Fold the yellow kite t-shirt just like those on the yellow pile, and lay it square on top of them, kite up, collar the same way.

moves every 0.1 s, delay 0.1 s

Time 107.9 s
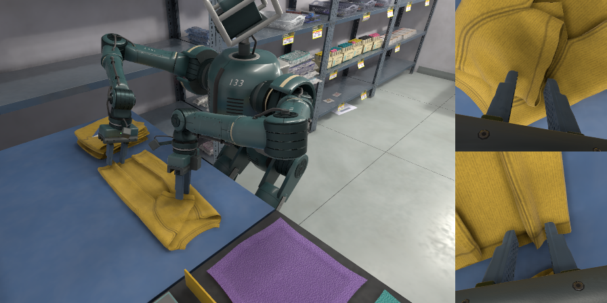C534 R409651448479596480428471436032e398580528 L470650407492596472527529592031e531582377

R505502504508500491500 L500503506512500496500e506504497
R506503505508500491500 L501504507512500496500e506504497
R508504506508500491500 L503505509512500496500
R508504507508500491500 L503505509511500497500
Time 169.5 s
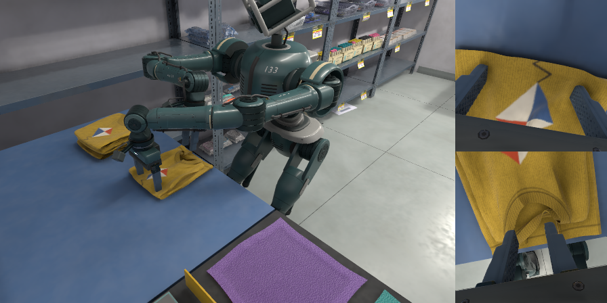C534 R469640455485598486432500574027e434595522 L441654429499600500432500573096e516598432

R495507493
R494508493
R495509494
R497507495
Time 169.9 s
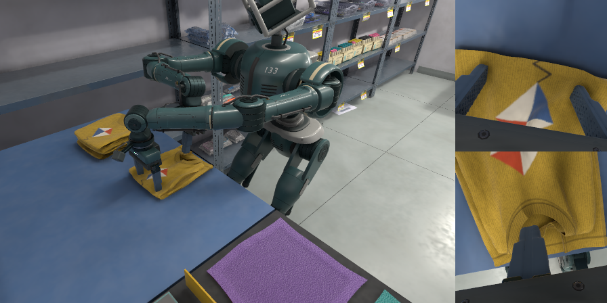C534 R467643452485598486432500574000e435595521 L441654429499600500432500573096e516598432

R499506497
R499507499
R499511500
R499512500
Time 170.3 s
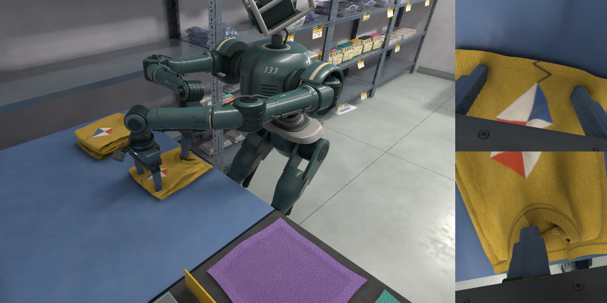C534 R466646451485598486432500574000e435597521 L441654429499600500432500573096e516598432

R500512500
R500511500
R500510500
R500508500
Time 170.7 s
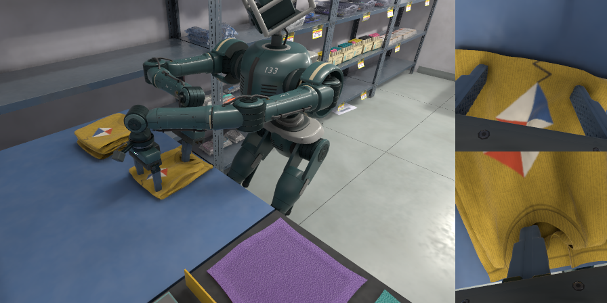C534 R466651451485598486432500574000e435600521 L441654429499600500432500573096e516598432

R500506500
hold
hold
hold
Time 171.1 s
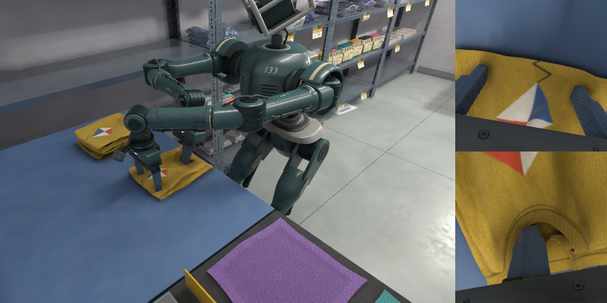C534 R467652451485598486432500574000e435601521 L441654429499600500432500573096e516598432

R500501501500500500510
R500501502500499500514
R501501504
R501500506500500500524
R502500507
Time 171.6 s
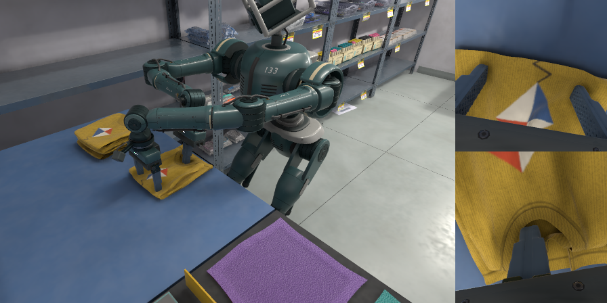C534 R467653452485598486432500573000e434601522 L441654429499600500432500573096e516598432

R502500507500500500532
R503500507
R504500507500500500526
R504501506
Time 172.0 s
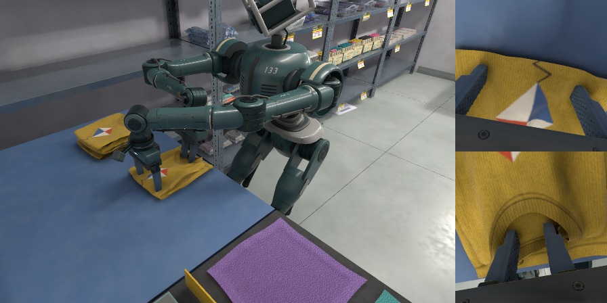C534 R468652455484598486432500573033e433601523 L441654429499600500432500573096e516598432

R504501505500500500518
R504501505
R505500505500500499512
R505500505
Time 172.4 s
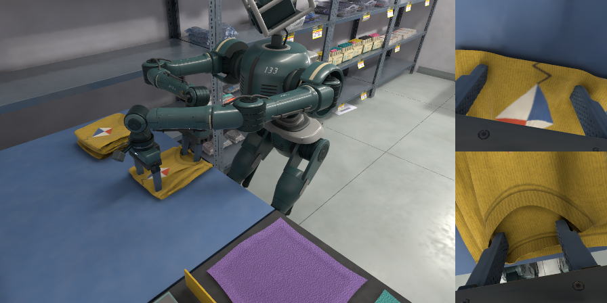C534 R470653457484598485432500573060e433601524 L441654429499600500432499573096e516598432

R505500505500500500508
R505501504e501496499
R504501503500500500504
R503500502
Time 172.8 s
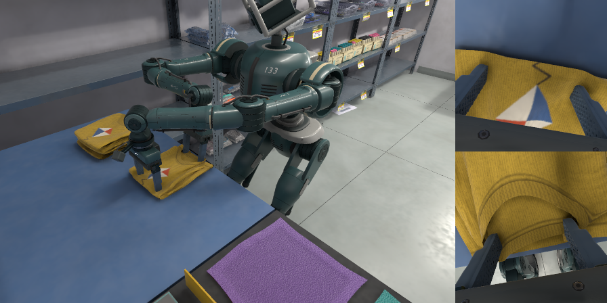C534 R472653459484598485432500573076e433601525 L441654429499600500432500573096e516598432

R502500502
hold
hold
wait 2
R501500500501500500506
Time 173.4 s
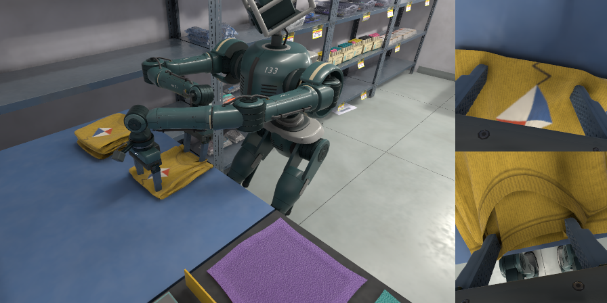C534 R473653460485598485432500573076e433600525 L441654429499600500432500573096e516598432

R502500501
R503500501
R503499501500500499493
R502497500
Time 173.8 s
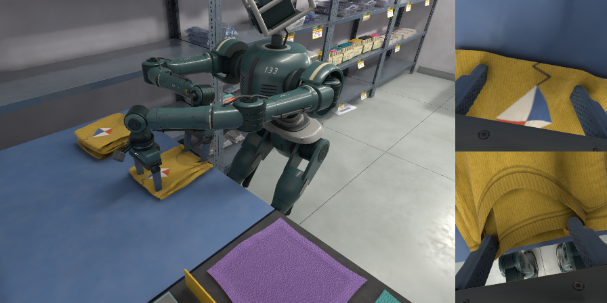C534 R473652460484598486432500574082e433600524 L441654429500600500432500573096e516598432

R501496501500500500490
R501493501501500500495
R501489501
R502485501
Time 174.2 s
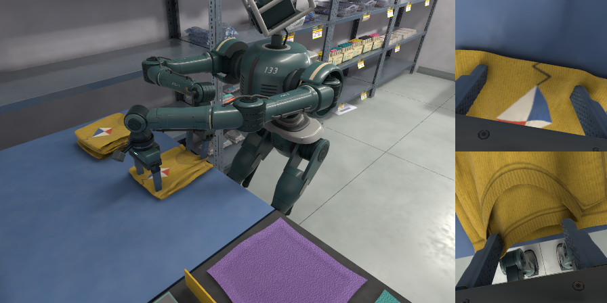C534 R474650461485598487433500574070e433600524 L441654429500600500432500573096e516598432

R502482502
R503481503
R502482503
R502486503
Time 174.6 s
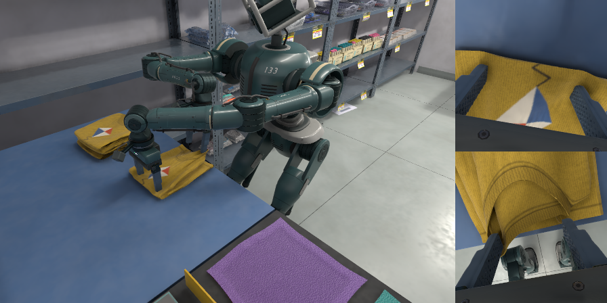C534 R475642461485598486433500574070e433596524 L441654429500600500432500573096e516598432

R502491503
R501495502
hold
hold
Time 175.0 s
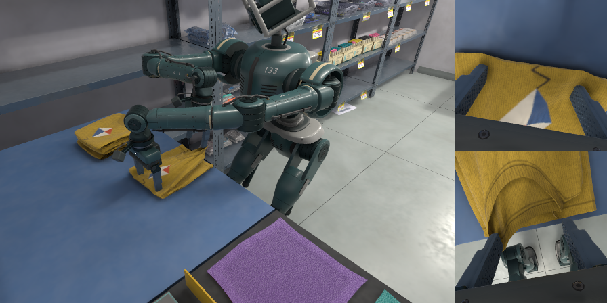C534 R475639462484598487433499574070e433594524 L441654429500600500432500573096e516598432

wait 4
R501502499501499501500
R502504497502499502500
R503507495504500503500
R504509494505501504500
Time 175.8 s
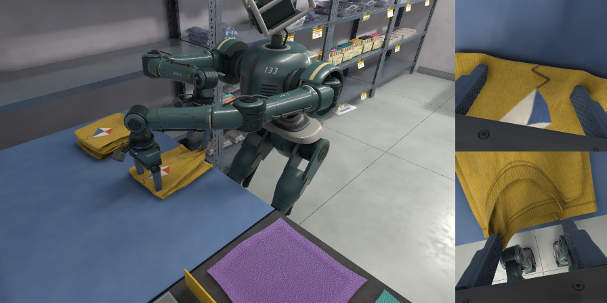C534 R476640461482598488432497574070e434594523 L441654429500600500432500573096e516598432

R503512493505501505500
R502512493505501505500
R500512495505501504500
R499511496505501504500
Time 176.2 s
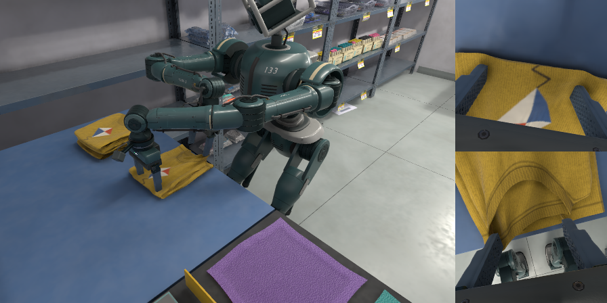C534 R477644459475597496434486574070e438594516 L441654429500600500432500573096e516598432

R498511498504501503500
R497510499502501502500
R496508501
R496506501
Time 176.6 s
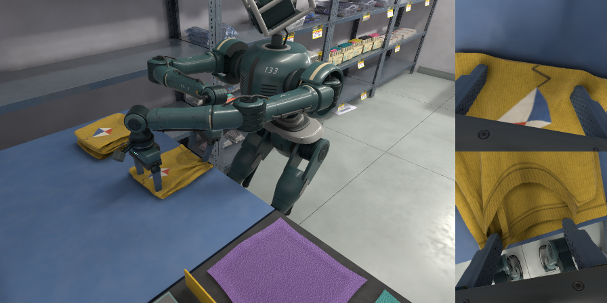C534 R476649458472596501436480574070e441595512 L441654429500600500432500573096e516598432

R495503501
R492500500
R488498500
R486497500
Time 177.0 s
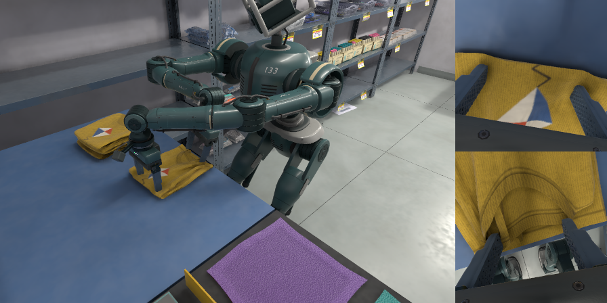C534 R473650459472596501436480574070e440596514 L441654429499600500432500573096e516598432

R484495501e496493507
R484493502
R487490504499500499500
R491488505498499497500
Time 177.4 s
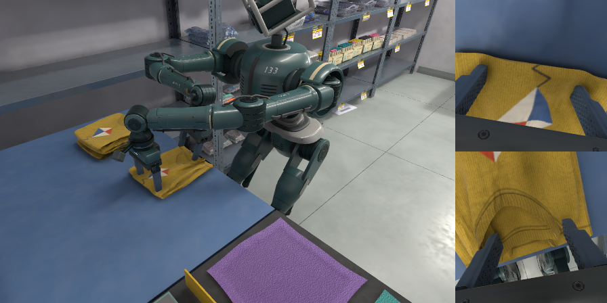C534 R467647459472596501436481574070e437594517 L441654429499600500432500573096e516598432

R495486505496499496500
R499485506494498495500
R503485505494498494500
R504488505495498495500
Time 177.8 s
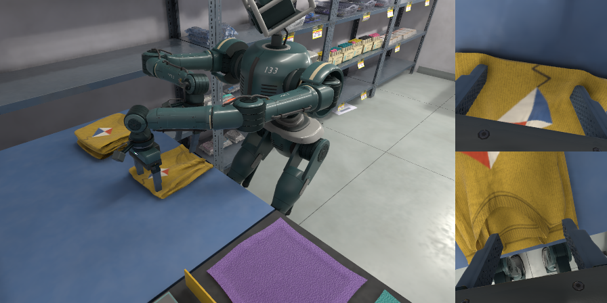C534 R466641462478597493433490574070e433593524 L441654429499600500432499573096e516598432

R502494503497499497500
R500498501
hold
hold
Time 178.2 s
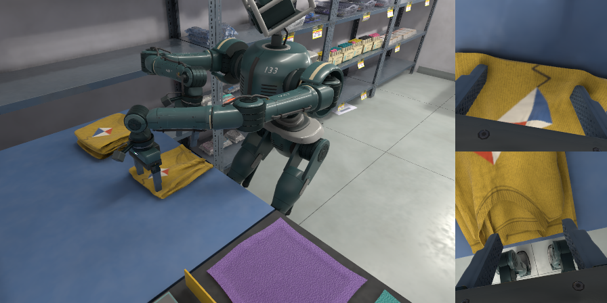C534 R466638463482598489432495573070e432592528 L441654429499600500432500573096e516598432

hold
hold
R500501499
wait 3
R501501497500500499500
R502502495500500498503
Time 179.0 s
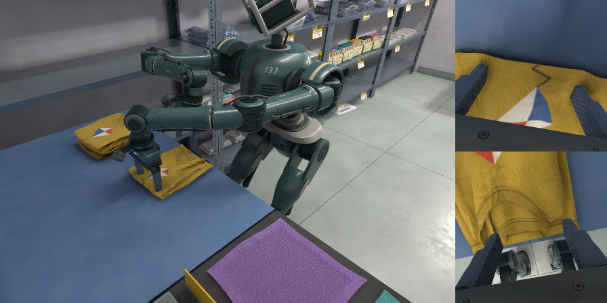C534 R466639463482598490432495573070e432592527 L441654429499600500432500573096e516598432

R504503491500500496500
R505505489500500495500
R506507488500500494500
R506509489500500494503
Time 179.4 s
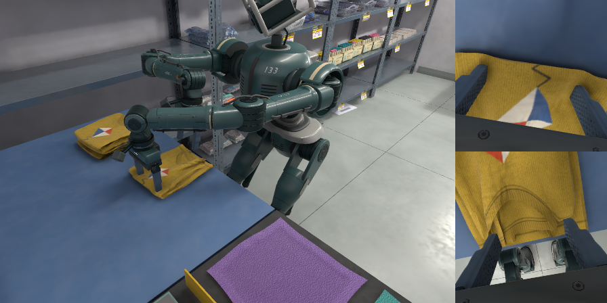C534 R468640459487599490432498573073e433594525 L441654429499600500432500573096e516598432

R506510490500500495500
R506511491500499496500
R505513492
R504516493
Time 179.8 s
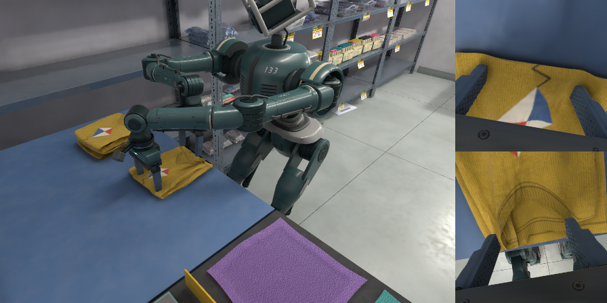C534 R471644455494599490432503573076e434597523 L441654429499600500432500573096e516598432

R502517496
R500516498
R499512499
R500508500
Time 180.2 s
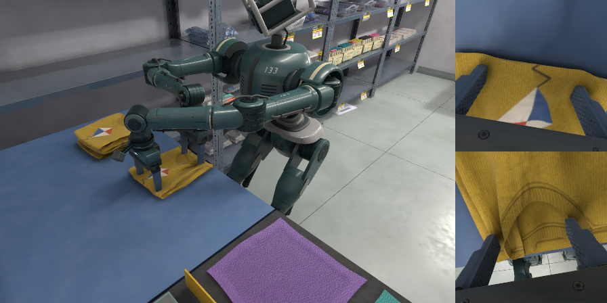C534 R472650453494599490432504573076e434601521 L441654429499600500432500573096e516598432

R500504500
hold
hold
hold
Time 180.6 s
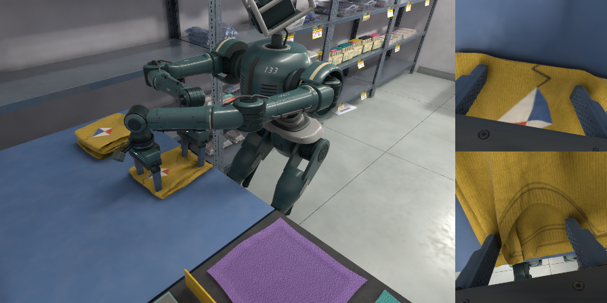C534 R472652453494599490432504573076e434602521 L441654429499600500432500573096e516598432

hold
R499502500
hold
R500503499
R500502499
R500503499
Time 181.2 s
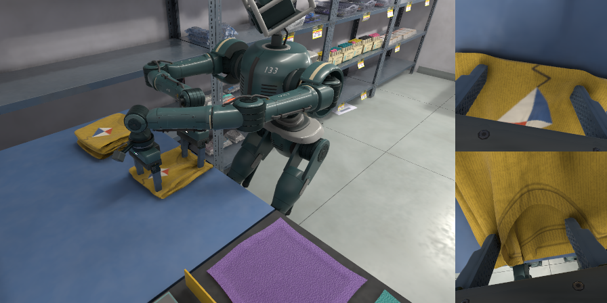C534 R472653453494599490432504573076e434603521 L441654429499600500432500573096e516598432

R499503500
hold
R500502500501500500503
R500503500
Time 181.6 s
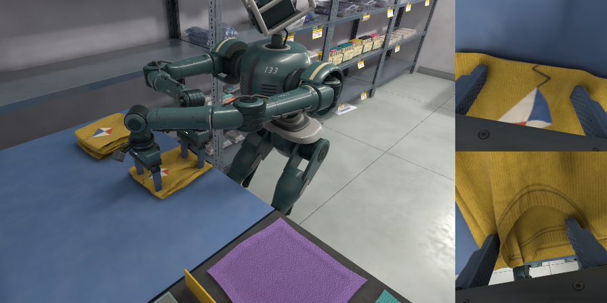C534 R472654453494599490432504573076e434603521 L441654429499600500432500573096e516598432

R499503500500500500506
hold
hold
hold
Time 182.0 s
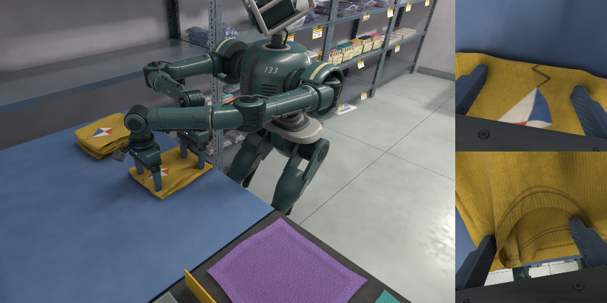C534 R472654453494599490432503573084e434603521 L441654429499600500432500573096e516598432

R500502500500501500506
hold
hold
R499502500
R499502500501500499507
